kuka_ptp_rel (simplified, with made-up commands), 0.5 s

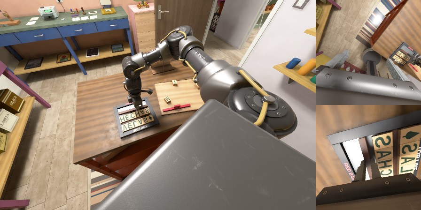R joints 88 35 -111 99 -66 -4 83, 503 -253 897, 2 5 -100, -94 35 0, 16. L joints 137 7 -142 62 -80 61 128, 583 237 1314, 1 0 -100, 0 -100 0, 110. Torso joints 800. Base. Head -43 53. Camera 88 -51 1491, 45 -41 -79, -68 -73 -1

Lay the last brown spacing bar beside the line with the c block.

R: PTP_REL {A1 -0.55, A2 -2.42, A3 -0.87, A4 -2.07, A5 -1.60, A6 -0.14, A7 0.67}
R: GRIP(8.7)
L: PTP_REL {A1 0.05, A2 -0.06, A3 0.08, A4 0.05, A5 -0.04, A6 -0.02, A7 0.08}
